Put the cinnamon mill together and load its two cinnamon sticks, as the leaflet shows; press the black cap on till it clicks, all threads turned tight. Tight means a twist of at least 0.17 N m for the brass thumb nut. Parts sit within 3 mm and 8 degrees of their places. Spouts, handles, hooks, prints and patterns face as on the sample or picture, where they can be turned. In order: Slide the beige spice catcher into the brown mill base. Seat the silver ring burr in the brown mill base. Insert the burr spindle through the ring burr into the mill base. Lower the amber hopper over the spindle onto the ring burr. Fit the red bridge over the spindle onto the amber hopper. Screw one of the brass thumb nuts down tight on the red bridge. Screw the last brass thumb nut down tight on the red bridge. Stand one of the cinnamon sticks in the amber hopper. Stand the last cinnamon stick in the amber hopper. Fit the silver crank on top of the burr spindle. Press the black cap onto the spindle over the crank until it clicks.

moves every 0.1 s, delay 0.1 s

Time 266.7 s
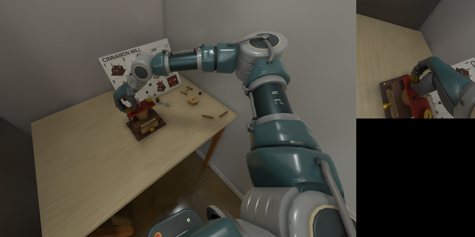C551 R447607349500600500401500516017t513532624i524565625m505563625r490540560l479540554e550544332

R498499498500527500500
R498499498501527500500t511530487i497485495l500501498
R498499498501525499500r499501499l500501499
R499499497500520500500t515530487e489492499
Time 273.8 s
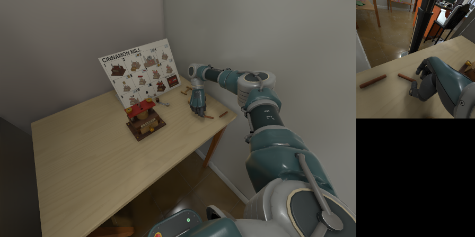C551 R535638369532594491472500404011t517528606i518565608m506544574r490540566l478539560e558570331

R499511498500499500500
R499512498
R500511498
R500508499
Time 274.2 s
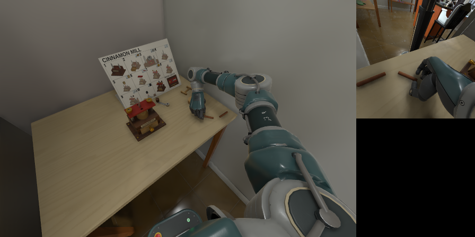C551 R534642369532594491473500404011t517528606i518565608m506544574r490540566l478539560e557572331

R500504499
R499502498
hold
hold
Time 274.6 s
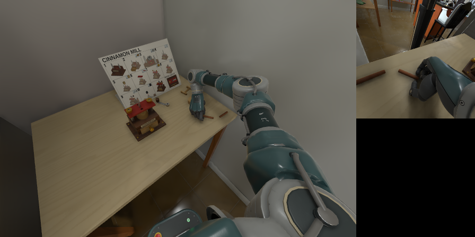C551 R534644369532594491472500404011t517528606i518565608m506544574r490540566l478539560e556573331

hold
Rt500505500i500495500
hold
Ri500495500
Ri501495500
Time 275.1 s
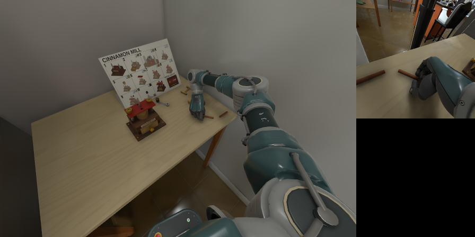C551 R534644369532594491472500404005t517533606i518561608m506543574r490540566l478539560e556573331

Rt500501500i501495500
Rt500502500i501495500
Rt500503500i500495500
Rt500500499i500499499
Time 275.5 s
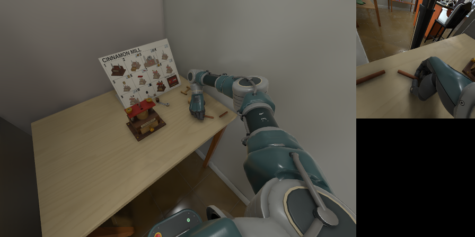C551 R534644369532594491472500404001t517534606i519556608m506543574r490540566l478539560e556573331

Rt500502499i500498498m500500498r500500498l501500498
Rm500500497r500500497
Rm500500497l501500497
Rm500500497r500500497
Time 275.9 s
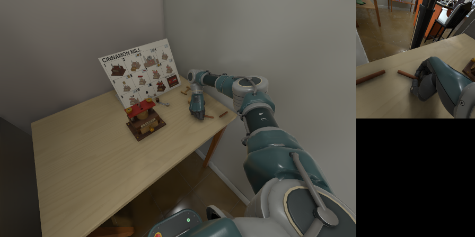C551 R534644369532594491472500404000t518534606i519556607m506544571r490540564l479539558e556573331

Rm500500497l500500498
Rr500501498l500501498
hold
R500499498
R500498498
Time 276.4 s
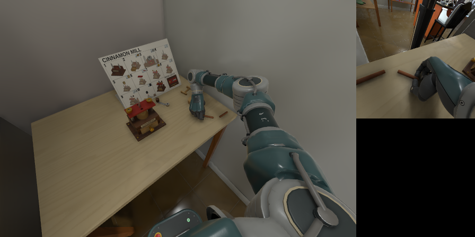C551 R534644369532594491472500404000t517535606i519556607m506544568r490541561l479540555e556573331

R499495498
R498490498500501500500
R494483498501505502500e504491501
R489474498502510505500e511486499
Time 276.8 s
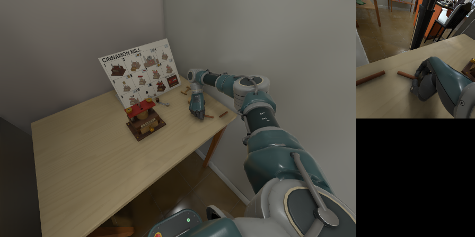C551 R534643369532594490472500404000t517535606i519556607m506543568r490541561l479540555e557572331

R481466497504516509500
R472460495506523512500
R465456493509528514500
R461454493511531515500
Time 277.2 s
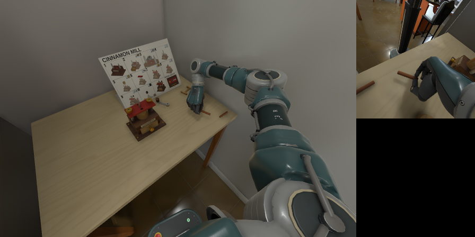C551 R525628368517598490448500414000t517535606i519556607m506543568r490541561l479540555e569564328

R458453492513533515500e541483481
R457454492515534514500
R457454491516534512500t500503499i500497500r500501499
R456454491517533510500m500500499l500500499
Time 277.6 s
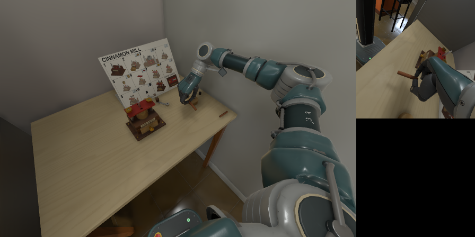C551 R507609366496600507416501446000t517535606i519555607m506543568r490541561l479540555e585558320

R456455492518532507500r500501499
R457457492519531505500t501504498i501496498m500501498r500500499
R457459491519530503500
R457459491519530501500r500500499
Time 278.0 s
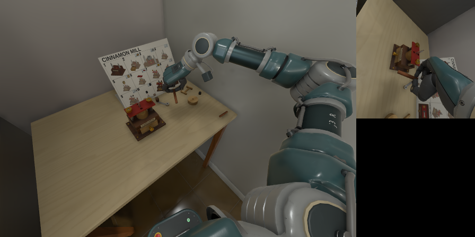C551 R492593365496595530401501483000t517535606i519555608m506544567r490542560l478540554e588553317

R456459492518530499500e464466518
R454458493519531498500t500503499
R453457493520533496500
R453458494519534493500
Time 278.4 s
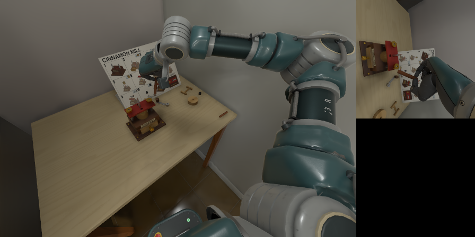C551 R476577362514585551403501525000t518535606i519555608m506544566r490542559l478540554e573540324

R455462495518534490500e402456505
R462478495517534488500e402466495
R470496496516534486500e406483490
R481520499513533484500e413505490
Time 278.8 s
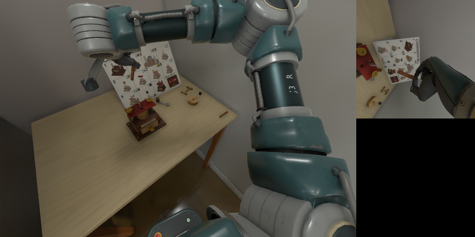C551 R460562361549567556425499566000t518535606i519555608m506544566r490542559l478540554e537523327

R489537500511532484500e420516487
R495548501509528485500e432524486
R497547500507523487500e446534490
R499541499504516491500e463535495
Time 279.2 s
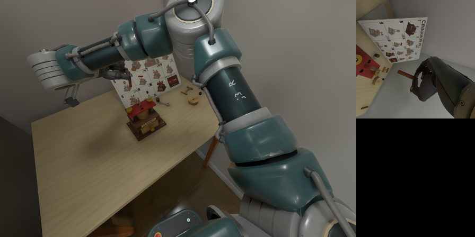C551 R456576360584543533464499593000t518535606i519555608m506544566r490542559l478540554e500531320

R500533499502509495500e477525496
R501519499i500497499m500500501
R501510499500501499500r500500501
R500504499l501500501
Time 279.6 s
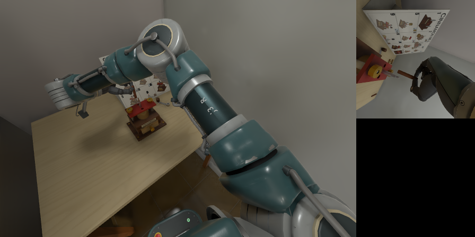C551 R456587360590536524475498597000t518535606i519555608m506544566r490542559l478540554e494537319

Rm500499501
R500501499
hold
hold
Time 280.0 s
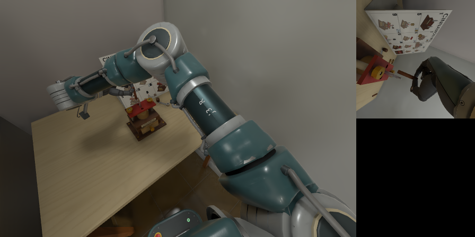C551 R456589360590536523476499597000t518535606i519555609m506544568r490542560l479540555e494538319

hold
R500502499500503500500
R499504500500506500500e491504495
R499507500499508500500e486506493
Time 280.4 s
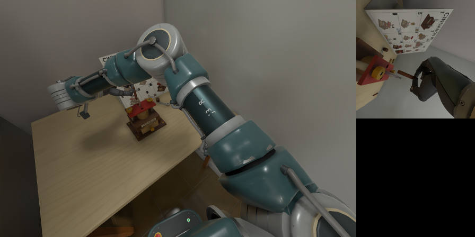C551 R456590360591536519480499598000t518535606i519555609m506543568r490542560l479540555e492539319

R499509501499509500500e485508492
R500512500499509500500e486512493
R500513501500507500500e487513494
R500511499500504500500
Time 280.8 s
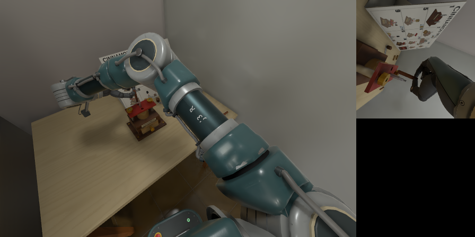C551 R456594360593536509490500600000t518535606i519555609m506543568r490542560l479540555e488542317

R500508499
R501505498
hold
R500501499
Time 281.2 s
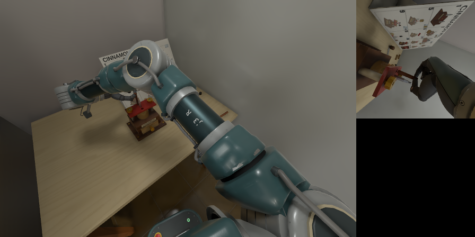C551 R456597360593536507493500600000t518535606i519555609m506543568r490542560l479540555e486545316

hold
R500500499
hold
hold
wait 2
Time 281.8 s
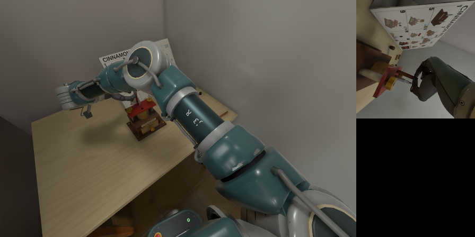C551 R456597361593536507493500600000t518535606i519555609m506543568r490542560l479540555e486545316

hold
R501499499
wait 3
R500500498500500499500
hold
R500502499
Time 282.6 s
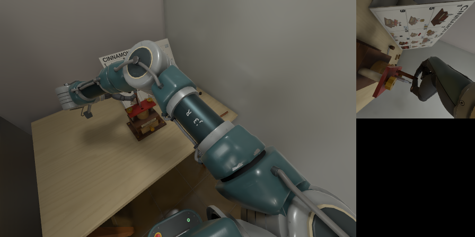C551 R456597360593535507493500600000t518535606i519555609m506543568r490542560l479540555e486545316

R501503499
R501504499
hold
R500502499t500502499i501496497
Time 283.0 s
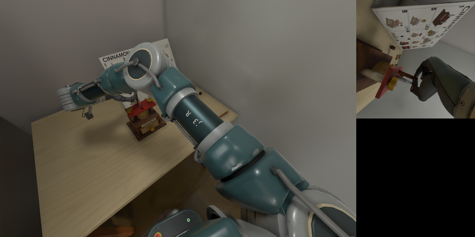C551 R456598361593535507493500600000t518535606i519555609m506543568r490542560l479540555e486546316

hold
hold
hold
R500501499
R500504499
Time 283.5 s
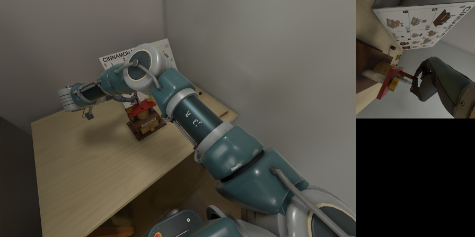C551 R456599361593535507493500600000t518535606i519554608m506543568r490542560l479540555e486546316

R500508499
R501510498
R501512498e500513502
R501512499e500514502
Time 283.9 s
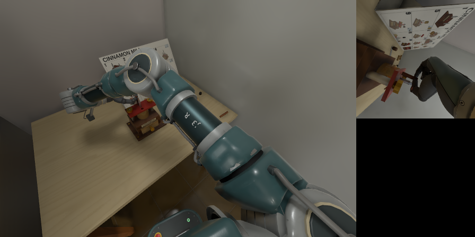C551 R456602361593535507493500600000t518535606i519554608m506543568r490542560l479540555e486549316

R500510499e499513501
R500506499
hold
R501501499
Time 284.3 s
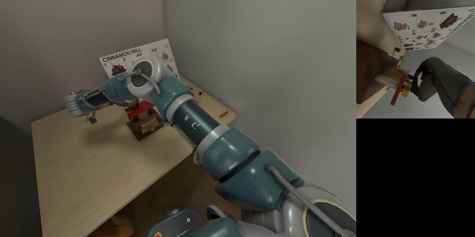C551 R456606361593535507493500600000t518535606i519554608m506543568r490542560l479540555e486553317

hold
R500500499
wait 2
Ri501498499
Rt500501500i500499500
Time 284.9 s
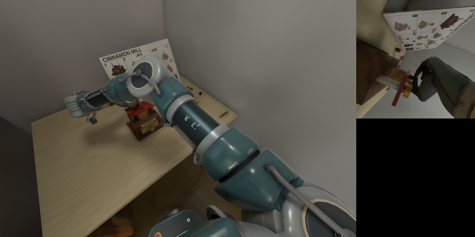C551 R456606361593535507493500600000t518535606i519555608m506543568r490542560l479540555e486553317

Rt500499500i500501500
Rt500498500
Rt500498500i500502500
Rt500496500i499505500m500500501r500500501l500500501
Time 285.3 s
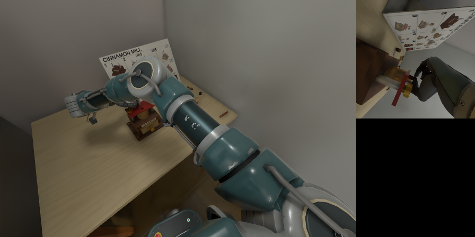C551 R456606361593535507493500600002t518533606i519555608m506543568r490542560l479540555e486553317

Rt500497500i499507500m500500504r500499503l500500502
Rt500499500m500500505r500498503l500499503
R500498498m500500504r500499503
R499495498t500498500i499504499r500500502l500499502
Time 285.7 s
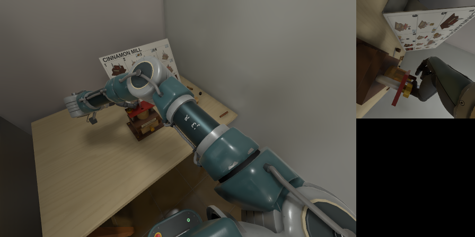C551 R456606361593535507493500600008t517530606i518563608m506543573r490540564l478539558e486553317

R499490499m500500502r500500502l500500502
R497482499e498488496
R496474498r500500501e497483495
R495466498500498501500e500477496
